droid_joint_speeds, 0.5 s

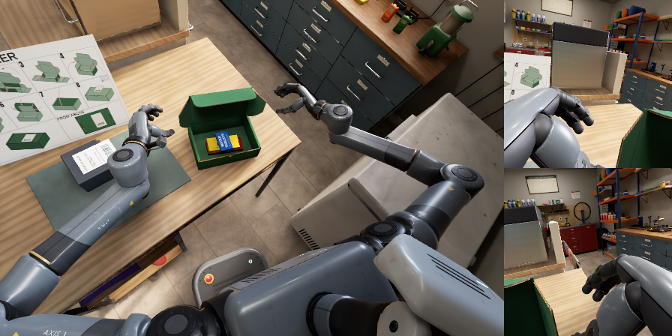R joints 28 90 -51 110 -11 -6 148, 622 -260 995, 37 66 -66, 93 -30 22, 56, tips 17 10 124, 27 82 125, 6 83 125, -16 83 121. L joints 41 77 -62 118 4 -28 132, 627 142 994, 36 -65 -66, -93 -30 -22, 56, tips 17 -10 124, 27 -83 124, 6 -83 125, -16 -83 121. Torso joints 630. Base. Camera 172 162 1645, 32 -32 -89, -35 -91 20

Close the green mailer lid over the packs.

[0.54, -0.60, -0.20, -1.07, -0.24, 1.42, -0.63, 0.42, 0.000, 0.000, 0.000, 0.000, 0.000, 0.000, 0.000, 0.000, 0.000, 0.000, 0.000, 0.000, 0.74, -0.25, -0.71, -0.92, 0.03, 1.48, -0.49, 0.42, 0.000, 0.000, 0.000, 0.000, 0.000, 0.000, 0.000, 0.000, 0.000, 0.000, 0.000, 0.000, 0.001, 0.000, 0.000, 0.000]
